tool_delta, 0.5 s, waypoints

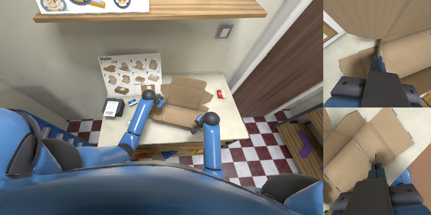R 257 764 306, 8 96 26, 74 12 -66, 6. L 8 767 459, 33 90 29, 74 -5 -67, 2. Base. Head 8 60. Camera 825, 1 87 49, 100 -1 0

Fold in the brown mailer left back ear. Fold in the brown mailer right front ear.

R494477500500501442494 L507529505530499451498 B500500500 E500500
